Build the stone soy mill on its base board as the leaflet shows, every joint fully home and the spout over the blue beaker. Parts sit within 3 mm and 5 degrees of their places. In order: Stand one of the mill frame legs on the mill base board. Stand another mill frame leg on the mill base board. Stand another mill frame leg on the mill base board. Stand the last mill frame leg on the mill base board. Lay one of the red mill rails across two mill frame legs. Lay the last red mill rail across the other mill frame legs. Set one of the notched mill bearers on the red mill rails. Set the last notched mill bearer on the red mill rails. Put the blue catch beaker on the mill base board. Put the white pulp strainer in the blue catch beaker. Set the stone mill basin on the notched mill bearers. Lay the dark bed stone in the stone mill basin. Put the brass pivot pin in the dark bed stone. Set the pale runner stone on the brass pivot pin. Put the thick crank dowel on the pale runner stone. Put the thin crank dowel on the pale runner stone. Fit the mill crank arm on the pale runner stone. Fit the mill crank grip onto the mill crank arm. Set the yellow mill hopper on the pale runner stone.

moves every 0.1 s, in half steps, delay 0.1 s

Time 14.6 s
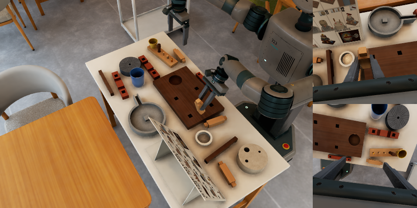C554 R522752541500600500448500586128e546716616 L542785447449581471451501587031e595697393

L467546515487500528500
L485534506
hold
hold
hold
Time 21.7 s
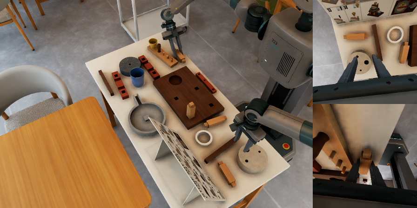C554 R527816570526582449589500546031e580730641 L585777387500600500450500586050e657701341

R503448497509508496500
R508422482523518493500
R512410465535526491500
R517410444546532487500
R520418430552538484500
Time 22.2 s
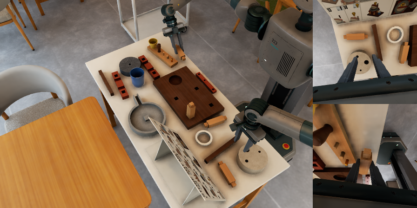C554 R529803566525588460594489533031e580728641 L586777387500600500450500586050e657701341

R524432418556540483500
R525444415558542484500
R527454415558542484500
R529460414558544484500
R529466414558544484500e365488387 Le498500501
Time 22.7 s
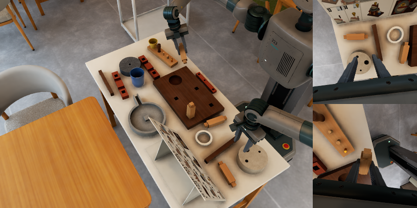C554 R534791548529595492595470494031e560727629 L585777387500600500450500586050e657701341

R531470413560544483500
R531472413560542483500
R533474412560542483500
R532478411557542482500
R533480408557542482500
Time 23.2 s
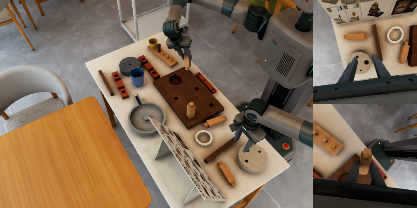C554 R539787532541589518586469459031e535724602 L585777387500600500450500586050e657701341

R536484405557542482500e418494343
R537488400558542484500e429484339 L502498499
R537494396558542484500e441478334
R538502393556540485500e452486336
R535512396551538487500e464500345
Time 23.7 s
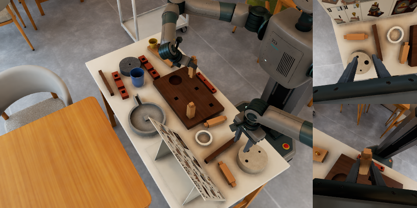C554 R546785513559572536566483427031e521722571 L585777386500600500450500586050e657701341

R533522406545534489500e475518368
R525532431537526490500
R519536454527520492500
R512530476516512496500
hold
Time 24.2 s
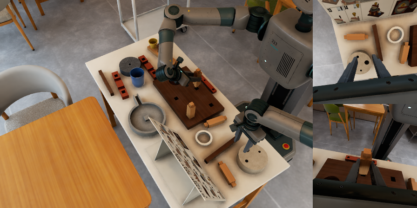C554 R550791499571558541551499414031e518726551 L585777386500600500450500586050e657701341

hold
R502500499500502500500
hold
hold
R501500502502500499500
R503504501501500497500
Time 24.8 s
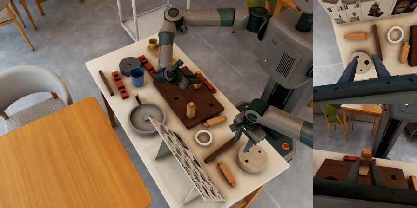C554 R550792498571557541550500413031e518727551 L585777386500600500450500586050e657701341

R503510501503500497500
R502512499
R500514500
R500512500
R501514502
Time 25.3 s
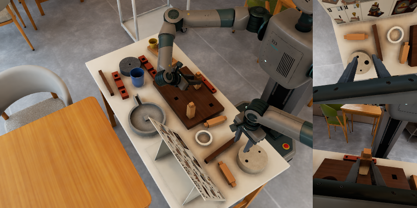C554 R550794498572555541550500413031e517729549 L585777386500600500450500586050e657701341

R503514501
R503514501
R503514501
R503514501
R501514502
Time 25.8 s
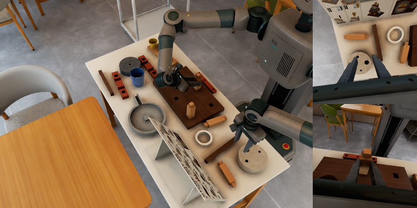C554 R550797498572556541550500413031e517731549 L585777386500600500450500586050e657701341

R501514502
R501510502
hold
R503506501
hold
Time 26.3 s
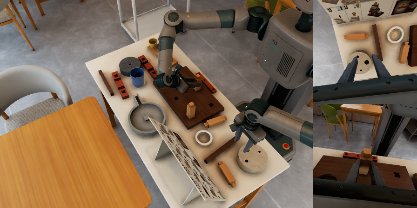C554 R550799498572555541550500413031e518732549 L586777386500600500450500586050e657701341

hold
R502502499500500500510
R500498500500500500519
hold
R497490499
R486482492
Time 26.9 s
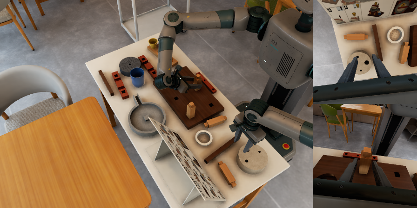C554 R550799498572555542550500413050e517732548 L585777386500600500450500586050e657701341

R469468482e498470467
R450444470e499452453
R444422461499500503500e500432444
R468404446493502516500e504412460
R501398431486502531497e510392475
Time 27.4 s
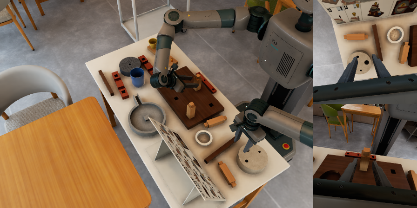C554 R542790493572556541549500413050e517722542 L585777386500600500450500586050e657701341

R542418420478504549500
R568448416472504560497
R582476417467506566500
R583492421466506569500
R582502424464508569500
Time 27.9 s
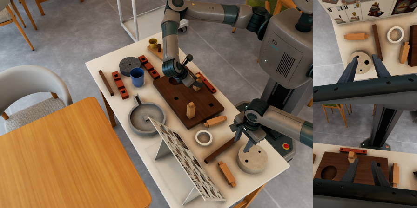C554 R551778478548583529547504412044e521701541 L586777386500600500450500586050e657701341

R580508424464506569496
R578514425463506570500
R577518428464506569500
R577522428464506569500
R577528428464506569500
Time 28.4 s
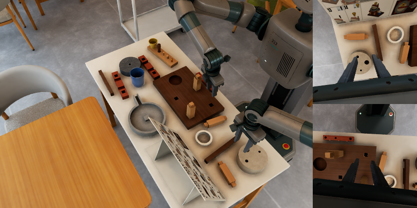C554 R566781463502600507541505409040e529682526 L585777386500600500450500586050e657701341

R575540428464504567500e591458296
R570554430466504567500e581530276
R551572438467504560500e571590284
R530584445469504553500e567616307
R511580462476502537500e550606363
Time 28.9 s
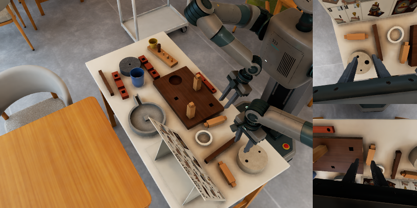C554 R579791449458590487536504407040e545686484 L586777386500600500450500586050e657701341

R500568478e518596424
R497544493
R496524500
hold
hold
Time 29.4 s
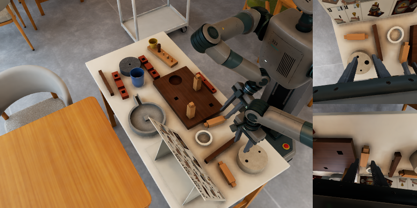C554 R579802445447582480535500406040e548698474 L585777386500600500450500586050e657701341

hold
hold
hold
hold
R498500505
hold
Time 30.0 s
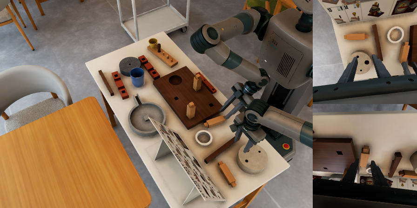C554 R579802445447582480535500406040e548698474 L586777386500600500450500586050e657701341

hold
hold
hold
R489518500e480536510
R477538496e464566518
R465556492498502501500e457582523
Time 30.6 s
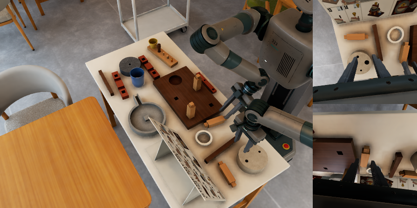C554 R578804445447582480535500406040e545702476 L586777386500600500450500586050e657701341

R460562490
R466554489e468570523
R473544491e468570527
R483526496e476550522
Re483532517
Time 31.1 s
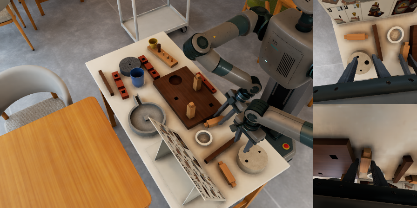C554 R571814443446582480534500406040e539716480 L586777386500600500450500586050e657701341

hold
R501500502
hold
R501500502500500500460
hold
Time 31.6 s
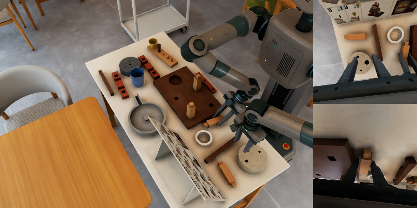C554 R570816443446582480535500406036e538718481 L586777386500600500450500586050e657701341

hold
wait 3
R501472504
R502442506499502498500
R503400514497506493500e487420539
R504374526494512483500e473400575
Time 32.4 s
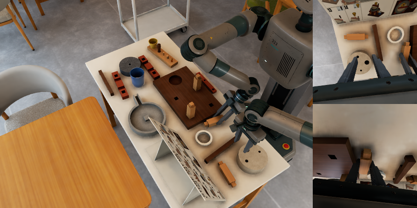C554 R570811443447582480534500406031e537713483 L585777386500600500450500586050e657701341

R498368546488522468500e449400629
R490374564482532453500e430420685
R476392576479538444500e422448731
R464410580478542438500
R454430580478542438500
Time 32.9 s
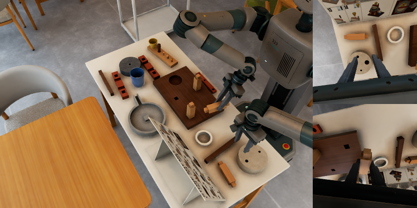C554 R568787453466592480515484402031e525698517 L585777386500600500450500586050e657701341

R448444578478544436500
R443456573476544437500
R437464569476544437500
R431472565476544438500e527570721
R427478560476544438500e540572694
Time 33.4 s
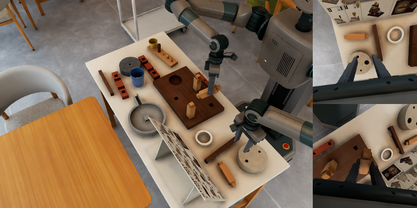C554 R558777467500596470476471407031e522708567 L585777386500600500450500586050e657701341

R421482556476544438500e549570672
R417488551476544438500e551570645
R411496547476544438500e550568620
R404504541476544438500e545564594
R398518535476544438500e535560568
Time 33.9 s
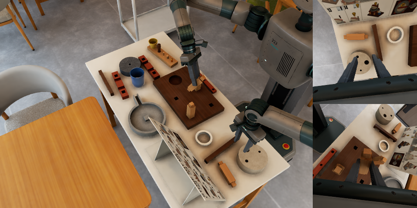C554 R541775477528583452438477425031e532721596 L585777386500600500450500586050e657700341

R394534526477542440500
R404556511479540444500
R420574499482534453500
R448578492488524468500
R471570492494514483500
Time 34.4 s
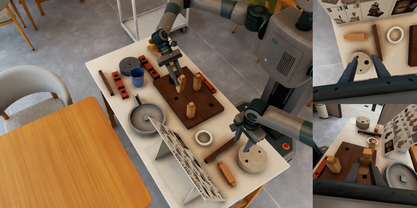C554 R522784481541561432415497447031e534733601 L585777387500600500450500586050e657700340

R490546495
R499524496
R502508499
hold
hold
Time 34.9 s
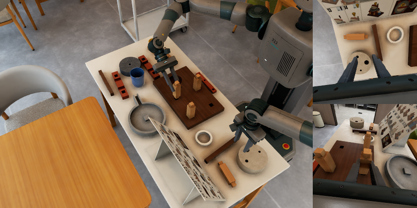C554 R520792480541557429413500450031e534736600 L585777387500600500450500586050e657700340

hold
hold
hold
R505496496
hold
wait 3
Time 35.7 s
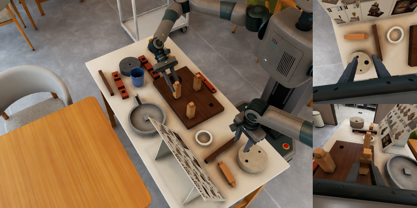C554 R520792480541557429413500450031e534736600 L585777387500600500450500586050e657700340

R501498502
R499502503
R497506503499500503500
R499510503
R501512502
R503512501
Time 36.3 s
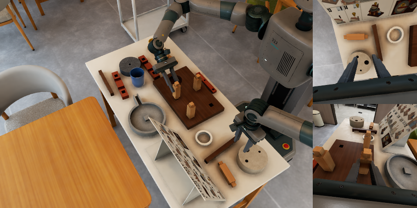C554 R519794480540557429413499450031e534737600 L585777387500600500450500586050e657700340

R502512499
R502514499
R501516502
R501514502
R501514502
